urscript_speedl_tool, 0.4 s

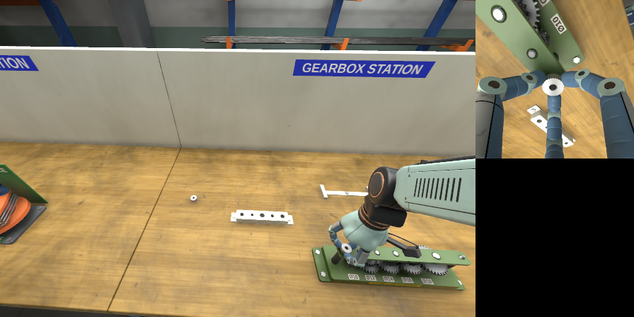R 294 518 216, 0 100 0, -93 0 -37, 21, tips 0 -21 145, 15 8 144, -16 8 145. Base. Camera 646, 0 66 75, 100 0 0

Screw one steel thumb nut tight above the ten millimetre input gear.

speedl(in_tool([-0.003, 0.000, 0.000, -0.01, -0.01, 1.98]), a=5)
rq_move(243)
set_thumb([0.000, 0.000, 0.000])
set_index([0.000, 0.000, 0.000])
set_middle([0.000, 0.000, 0.000])
set_base([0.000, 0.000, 0.000])
